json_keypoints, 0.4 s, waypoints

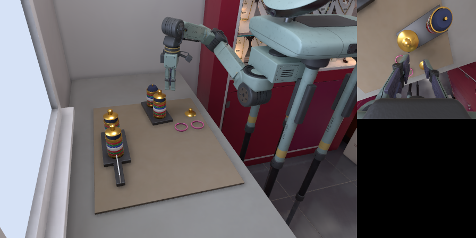R 571 -126 185, 1 0 -100, -37 -93 0, 34. Base. Camera 811 860 691, -23 -79 -56, -97 25 4
{"arm": {"points": [570.1, -126.0, 305.1, 581.3, -101.4, 185.1, 561.4, -151.2, 185.0]}, "base": [0.0, 0.0, 0.000]}

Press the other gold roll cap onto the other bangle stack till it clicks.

{"arm": {"points": [468.4, -133.1, 193.3, 478.8, -108.2, 73.4, 458.9, -158.0, 73.3]}}
